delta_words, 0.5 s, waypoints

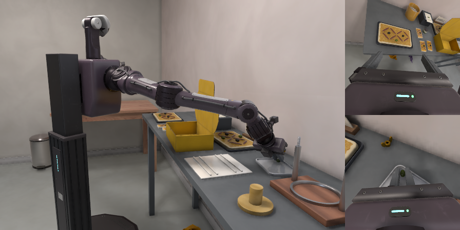R 429 370 940, 59 69 42, 67 -12 -74, 15. L -291 161 1737, 77 62 -12, 9 -31 -95, 110. Base. Camera 394, 0 21 98, 100 -1 0

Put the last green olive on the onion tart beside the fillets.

R left 2 up 29 away 6 ccw 1 close 2 L right 0 B500500500
